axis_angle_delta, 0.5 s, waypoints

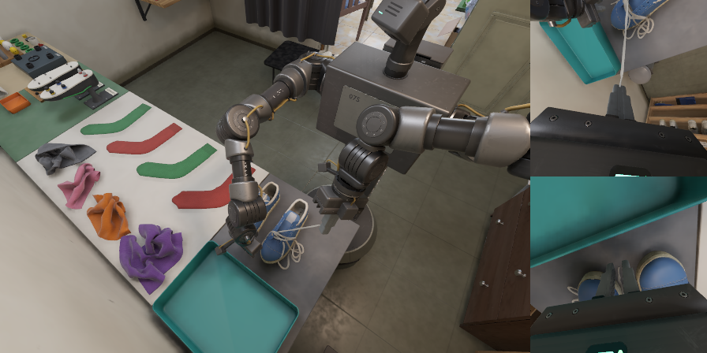R 615 -111 46, 0 0 -100, -6 -100 0, 14. L 500 86 323, 44 1 -90, -72 61 -34, 0. Base. Camera 767 148 920, -41 -39 -83, -65 76 -4

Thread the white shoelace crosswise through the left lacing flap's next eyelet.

right position: 0.0 0.1 0.1; rotation: -0.17 0.62 -0.77 0.1
left position: 0.2 6.8 10.9; rotation: 0.36 -0.90 -0.24 14.8; gripper: 0.0
base: 0.0 0.0 0.0
